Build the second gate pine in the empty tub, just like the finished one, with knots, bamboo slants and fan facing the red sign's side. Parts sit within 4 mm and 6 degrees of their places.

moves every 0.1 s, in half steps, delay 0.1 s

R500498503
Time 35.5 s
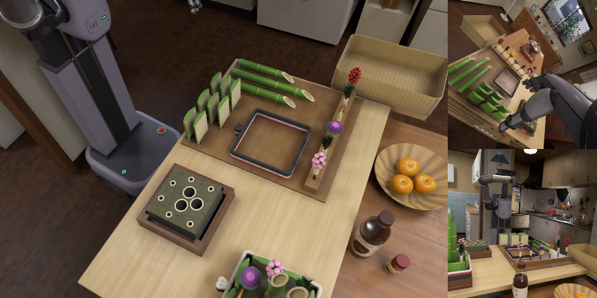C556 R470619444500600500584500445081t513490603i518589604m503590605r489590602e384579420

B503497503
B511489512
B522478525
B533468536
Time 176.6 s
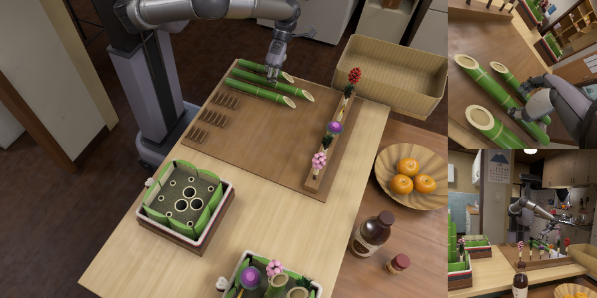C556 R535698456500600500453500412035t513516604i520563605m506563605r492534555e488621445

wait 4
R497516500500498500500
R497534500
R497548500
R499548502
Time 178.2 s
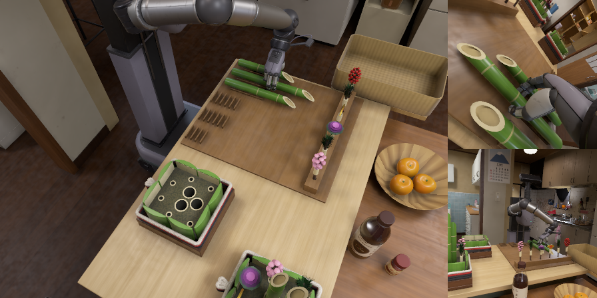C556 R535706455500600500454500411026t513519605i520558605m506559605r492534555e490625445

Rt500499500i500499500m500497500
Rt500509498i499496499m499497499r500500499
Rt501518495i498491497m499493497r500500498
R499494502t502525491i498488496m499489495
R499468502t502523492r500500498
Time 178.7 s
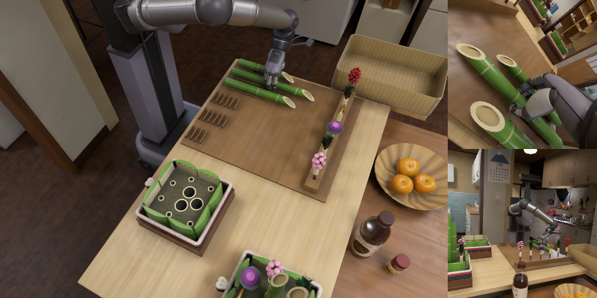C556 R535706455500600500454500411022t513522604i520556605m505556605r492534554e490625445

R497438498500500497500t503524492i499487496m500488495r500500498
R490406490497498490500r500500498
R480386476491498481500r500500498
R463382452486496471500
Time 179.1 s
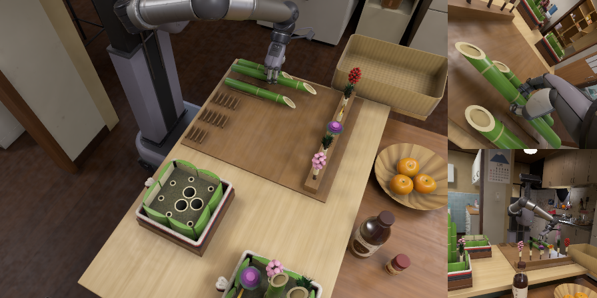C556 R535697455502600499454500411021t513522604i520555605m506556605r492534552e487621444

R448386432482496463500r500500498
R434396412480496459500e380424428
R428404401478496458500
R424410396478496458500r500501498
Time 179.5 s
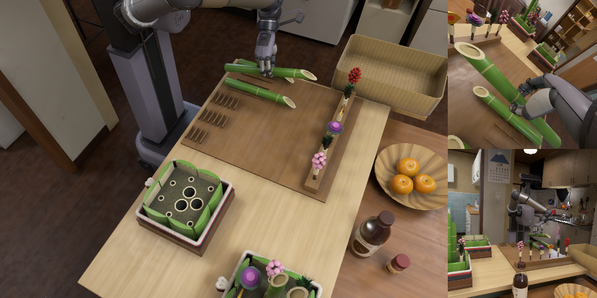C556 R528680444521597490456500410021t513522604i521555605m506556605r492534550e474608436

R424414393479496456500
R422416392479496456500
R424416393479494456500
R424416393479494456500r500501499e322540436
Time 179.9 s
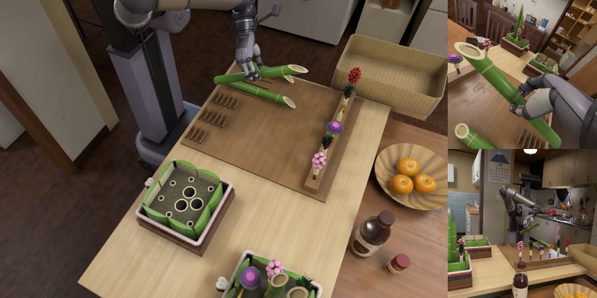C556 R517666426543588481459500409021t513522604i521555605m506556605r492535548e450601425

R425416394479494456500e321588431
R424418396481496455500e331642428
R425420394481496455500e344688437
R423426390481496455500e362718460
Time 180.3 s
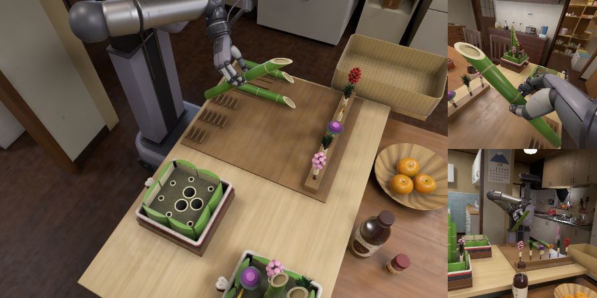C556 R506653410563573474462500407021t513522604i521555605m506556605r492536547e423611414

R422430384482498453500e382720488
R419438379482498453500e396704520
R415446374482498453500
R413460370482500456500
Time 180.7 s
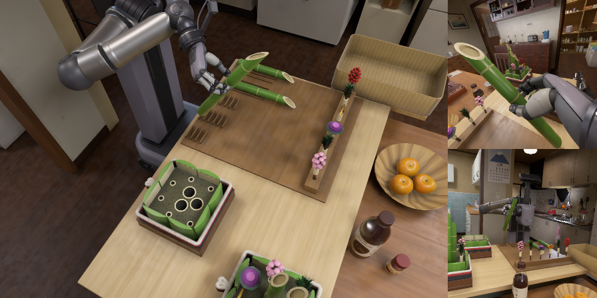C556 R495642392580553471465501406021t513522604i521555605m506556605r492536547e403643410

R409470365481500455500
R410482366482498456500
R410494366482498453500
R412504368483496454500
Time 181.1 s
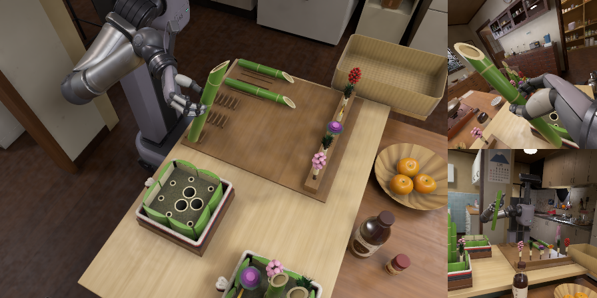C556 R482636372590530469467501406021t513522604i521555605m506556605r492536547e392667419

R417514368483496454500
R440520370486498461500e488526524
R470528379489500470500e501498498
R505548409493500483500e511494488
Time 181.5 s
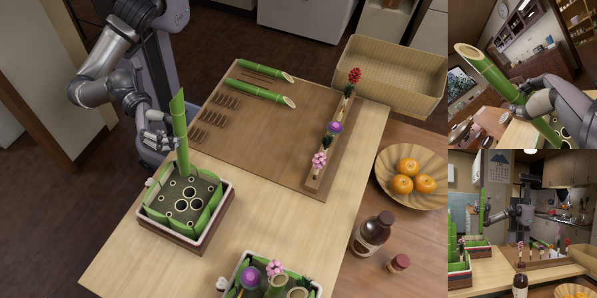C556 R471638351595506469469501405021t513522604i521555605m506556605r492536547e389678427

R529568442e515502489
R531578473e508510499
R521574491
R510554500
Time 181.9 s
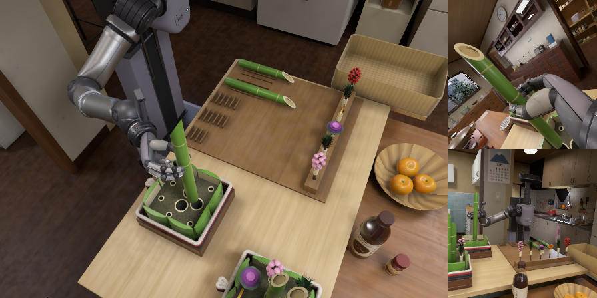C556 R473647341595500469469500405021t513522604i521555605m506556605r492536547e390677426

hold
hold
hold
hold
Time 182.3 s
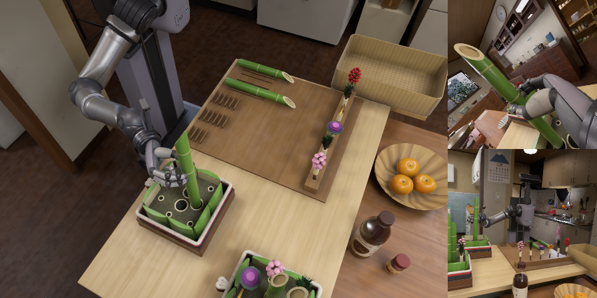C556 R474653341595500469469500405021t513522604i521555605m506556605r492536547e391679427

R502498501t504524491
hold
hold
hold
hold
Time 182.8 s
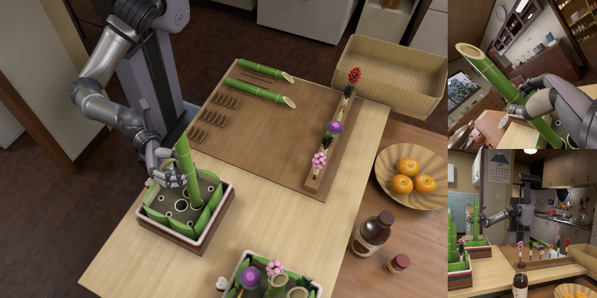C556 R474653341595500469469500405021t513522604i521556605m506556605r492536547e391679427

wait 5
R500500503500502500500
R500504503500504500500
R500508503
R500512503
R500514503
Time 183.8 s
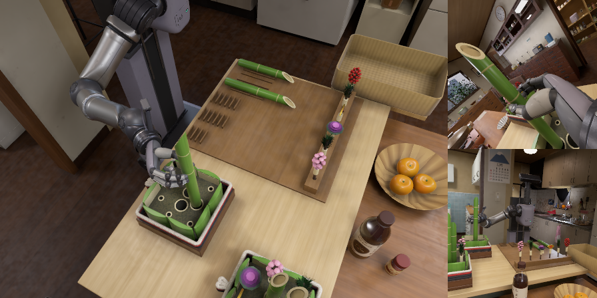C556 R474653341595500468468500405021t513522604i521556605m506556605r492536547e391680427

R500514503
R502514501
R502512501
R502514501
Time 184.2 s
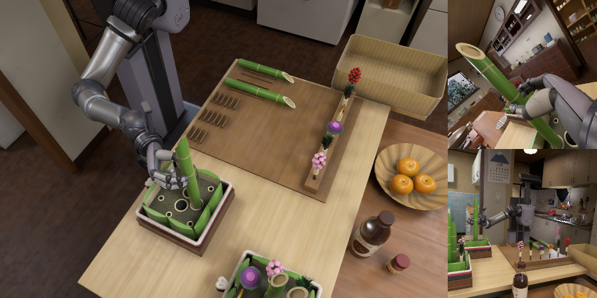C556 R474656341594500467467500406021t513522604i521556605m506556605r492536547e391682428

R502514501
R500514503
R500514503
R500514503
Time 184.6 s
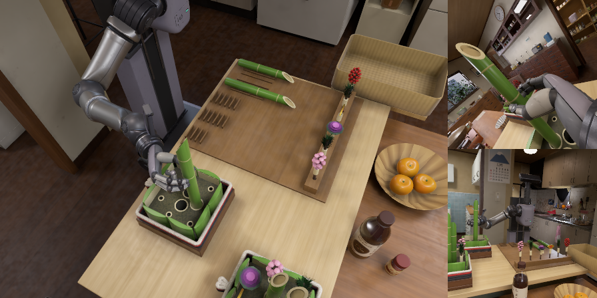C556 R474658341594500467467500406021t513522604i521556605m506556605r492536547e392683429

R502512501
R502512501
R502512501
R502514501
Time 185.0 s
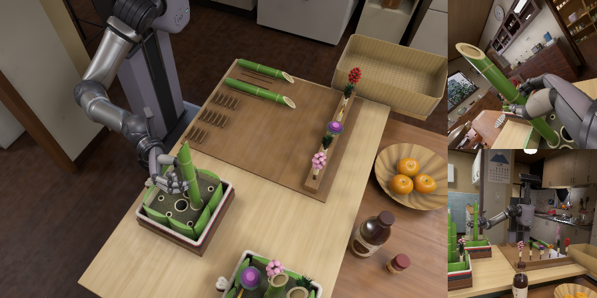C556 R474660341594500467467500406021t513522604i521556605m506556605r492536547e392684429

R500514503
R500514503
R500514503
R502514501
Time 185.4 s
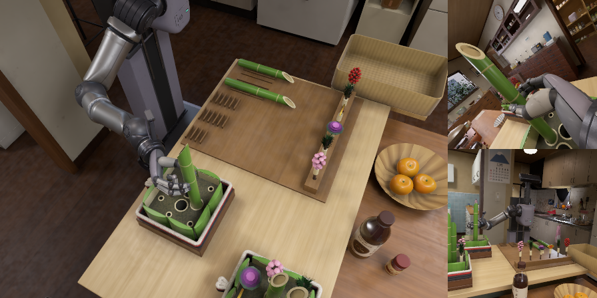C556 R474663341594500467467500406021t513522604i521556605m506556605r492536547e392685430

R502514501
R502514501
R500514503
R500514503
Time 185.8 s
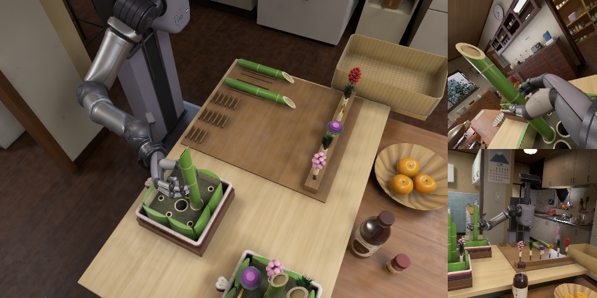C556 R474665341594500467467500406021t513522604i521556605m506556605r492536547e392686431

R500514503
R502514501e499500502
R502512501e497498500
R502512501e499500502
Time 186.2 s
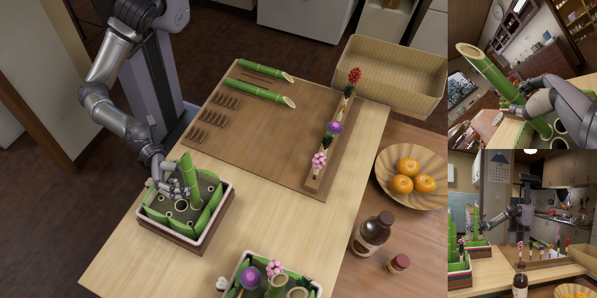C556 R474667341594500467467500406021t513522604i521556605m506556605r492536547e393687432

R502510501e500502503
Re500502503
hold
hold
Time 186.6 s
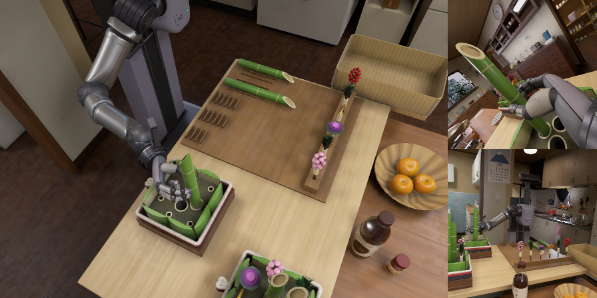C556 R474669341594500467467500406021t513522604i521556605m506556605r492536547e392687432

R500500503
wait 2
Rt501513497i498492498m499493498
Rt500501500i500499500m500499500
Rt500499500i500501500m500501500
Rt500498500i500503500m500503500
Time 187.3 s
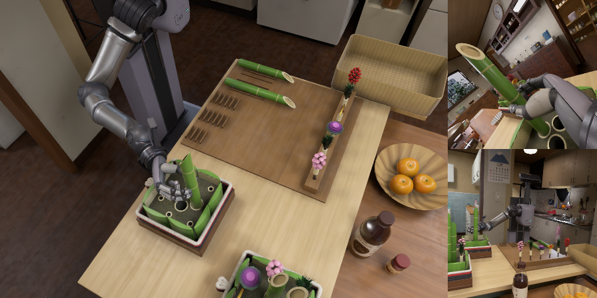C556 R474670341594500467467500406023t513520605i520556606m506556605r492536547e392688432

Rt500497500i500504500m500504500
Rt500495500i500506500m500506500r500499502
Rt500496500m500504500r500499504
Rt500498500r500499504
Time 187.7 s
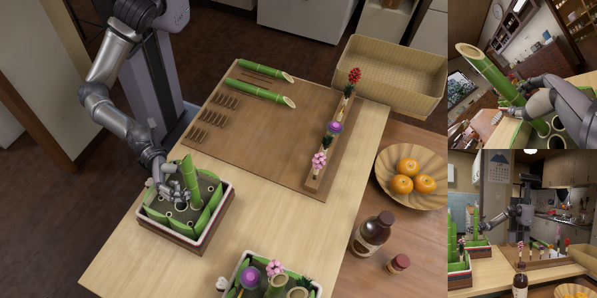C556 R474670341594500467467500406032t513517605i520561606m506561605r492535548e392688432

Rr500499505
Ri499500500r500499504
R488496506r500499504
R460494518500500503500r500500502
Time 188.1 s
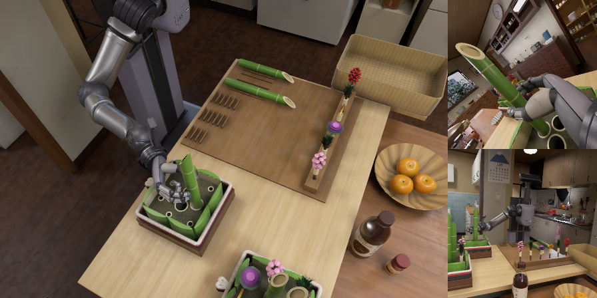C556 R474670341594500467467500406035t513515605i520563606m506563605r492534554e392688432

R454492541505502511500
R477496572508502523500
R519502594514504536500
R561508609515504545500
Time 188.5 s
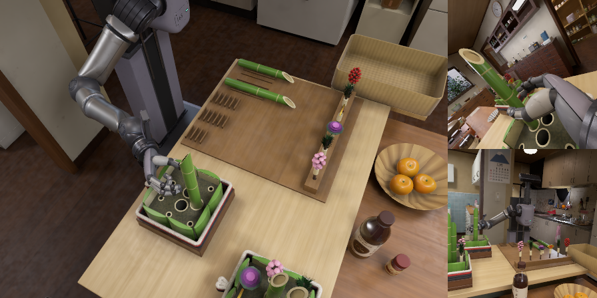C556 R468669347594507467466501406035t513515605i520563606m506563605r492534555e386685436

R583514612517504549500e505470469
R594516613517504549500e522462444
R597518612519504550500e537446423
R599516613519504550500
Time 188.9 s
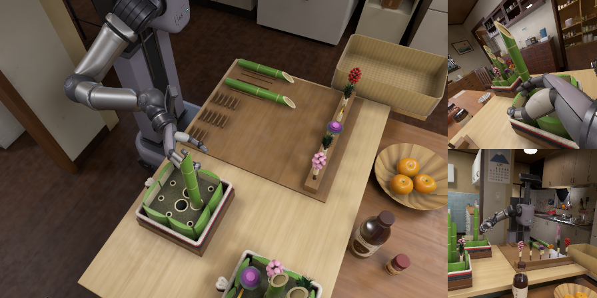C556 R480672364588533466464501407035t513515605i520563606m506563605r492534555e385680433

R594518610518504547500
R585516601518504544500
R575514592515504542500
R568514584514504539500e619274427
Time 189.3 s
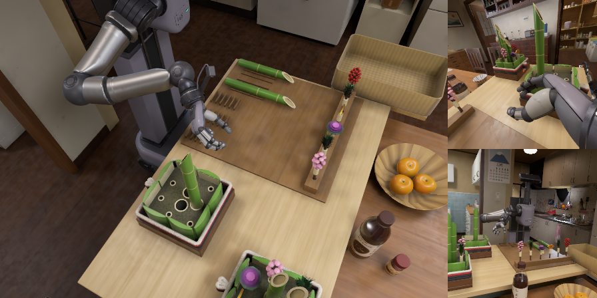C556 R495676381577556470463501407035t513515605i520563606m506563605r492534555e394666418

R567512586514506539500e646270456
R569514590515506542500
R576516604518506544500
R582518616519504545500
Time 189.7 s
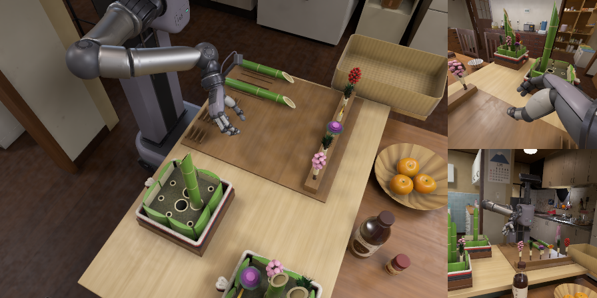C556 R504679393563573472459500409035t513515605i520563606m506563605r492534555e414632408

R582520626521504547500
R579522631523504548500
R574522635523504548500
R568522636523502548500
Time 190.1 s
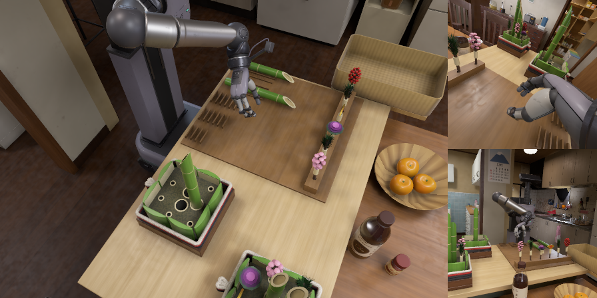C556 R516682411542588479457500410035t513515605i520563606m506563605r492534555e442615413

R564522638524502546500
R558526636526504547500
R551538629525504544500
R542552610523504540500
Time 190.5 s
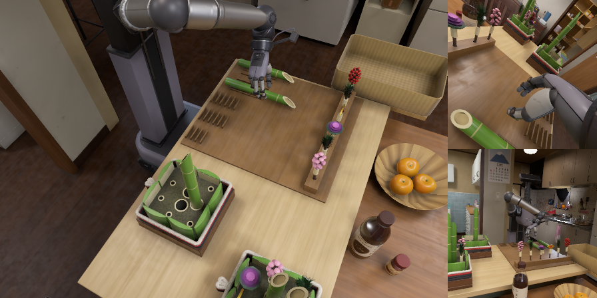C556 R525686432519598490455500411035t513515605i520563606m506563605r492534555e465613424

R529560577517502531500
R516558543512502521500
R506542519
hold
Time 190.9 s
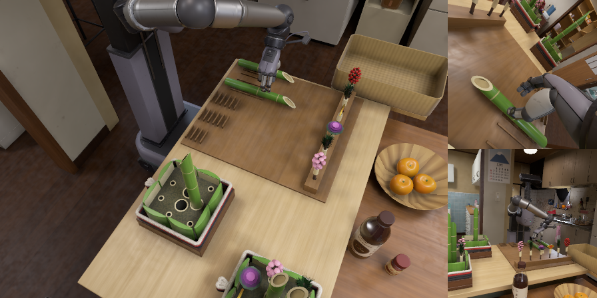C556 R530695444502600499453500412035t513515605i520563606m506563605r492534555e479619433

hold
hold
hold
hold
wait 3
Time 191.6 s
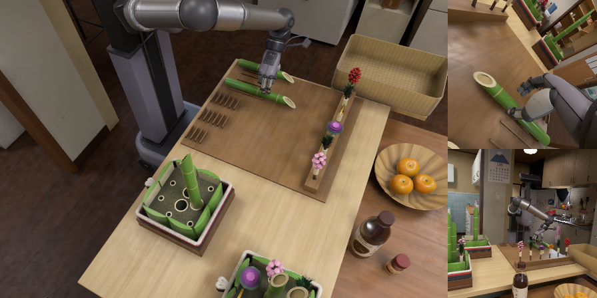C556 R530697444501600500453501412035t513515605i520563606m506563605r492534555e481621434

R497516500499498502500
R494534501
R494548501
R496550502e511530498
R497536500e508526496
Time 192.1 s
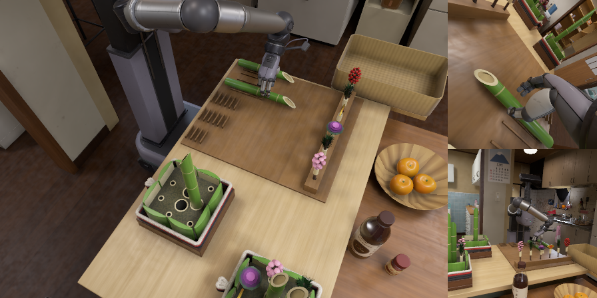C556 R529701444500600500454500411035t513515605i520563606m506563605r492534555e482623434

R499520502
hold
Rt500505500i500495500m500495500
Ri500494500
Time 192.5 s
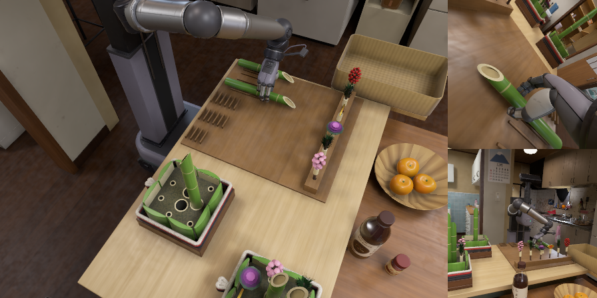C556 R529706444500600500454500411035t513515605i520563606m506563605r492534555e483626433

Rt500505500i500494500m500494500
Rt500505500i500494500m500494500
Rt499505500i500494500m500494500
Rt500505499i500497499m500498499
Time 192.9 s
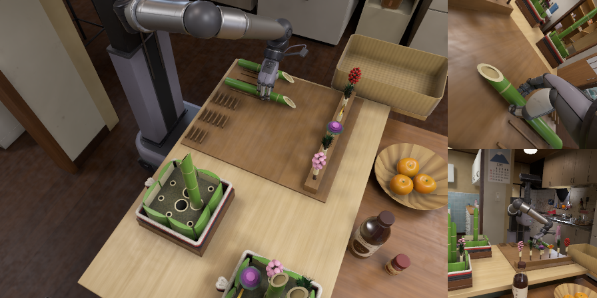C556 R529706444500600500454500411025t513520605i520557606m506557606r492534555e483626433

Rt501514496i499493498m499494497r500500498
Rt502523492i499490496m499490495
R499494502t502524491i499488496m499489495r500500497
R499470502t502525491i498486496m500487495
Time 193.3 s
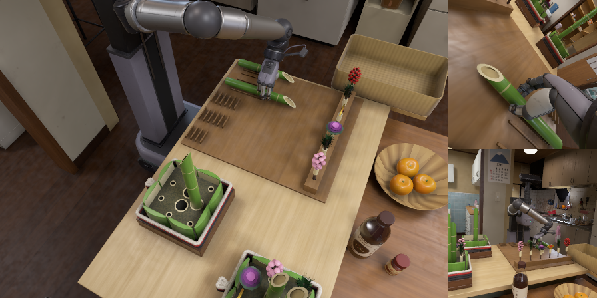C556 R529706444500600500454500411022t513522604i520556606m505556605r492534554e483626433

R498438499498500499500i498486496r500500498
R492406490494498491500t502524492r500500498
R483386479491498481500r500500498
R468380458485496470500
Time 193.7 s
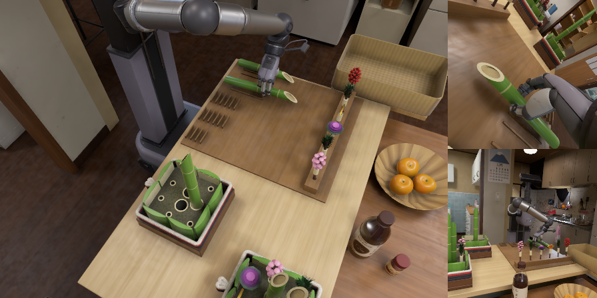C556 R529699443501600499454500411021t513522604i520555606m506556605r492534551e481622433

R456384437480496462500t503525491i498487496r500500498
R445392418478496455500
R440400404477496452500
R436404399477494452500r500501499
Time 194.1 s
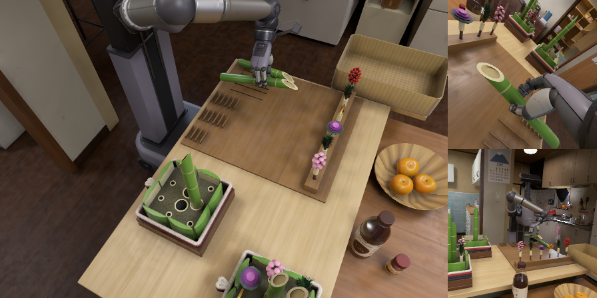C556 R524681435519598490456500410021t513522604i520555606m506555605r492534549e466611426

R435406398477494452500
R435408398477494452500e334522444
R433410397477496452500r500501499
R430414397478496451500
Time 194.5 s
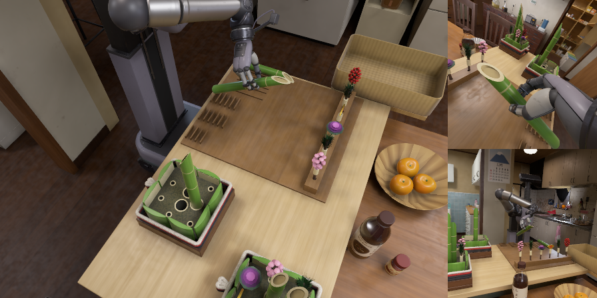C556 R515667418544588480459500409021t513522604i520555606m506555605r492535548e442608417

R426418397478494451500e332620458
R421424400478494451500e343670466
R415430401478494451500
R406436400478496451500e370724511
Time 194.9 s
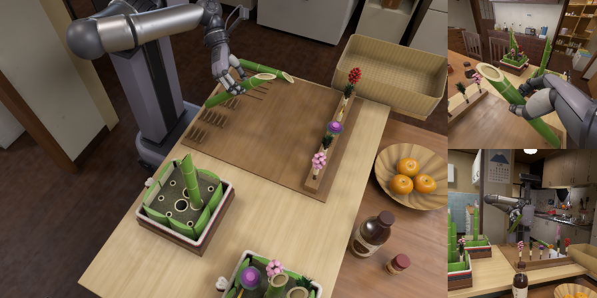C556 R505653402565571473462500407021t513522604i520555606m506555605r492536547e415623410

R398442399480498449500e387716543
R386452401480498449500e398698572
R378460402481500450500
R378470399481498450500
